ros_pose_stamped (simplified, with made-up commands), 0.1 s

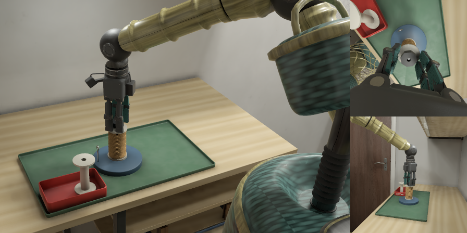R 682 230 147, 0 -1 -100, 89 -45 0, 48. Camera -429 436 805, 82 -28 -49, -29 -95 6
pose: {position: {x: 0.6822, y: 0.2305, z: 0.1472}, orientation: {x: 0.852, y: 0.523, z: -0.002, w: 0.003}}
gripper: {position: 0.0480}

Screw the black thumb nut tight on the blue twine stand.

pose: {position: {x: 0.6824, y: 0.2302, z: 0.1481}, orientation: {x: 0.855, y: 0.519, z: -0.001, w: 0.004}}
gripper: {position: 0.0538}
